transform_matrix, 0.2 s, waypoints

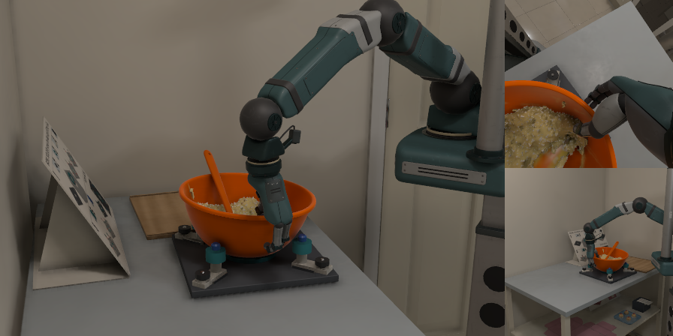R 271 535 123, 48 -39 -78, -68 40 -62, 46, tips 15 16 124, 21 77 125, 4 77 125. Base. Camera -313 1590 606, 48 -83 -28, -86 -50 0
matrix: -0.556 -0.679 0.480 0.271 -0.828 0.399 -0.394 0.535 0.076 -0.616 -0.784 0.123; gripper: 0.046; thumb: 0.015 0.016 0.124; index: 0.021 0.077 0.125; middle: 0.004 0.077 0.125
base: 0.000 0.000 0.000

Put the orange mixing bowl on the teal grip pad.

matrix: -0.542 -0.680 0.494 0.265 -0.839 0.398 -0.372 0.541 0.057 -0.616 -0.786 0.144; gripper: 0.047; index: 0.021 0.078 0.125
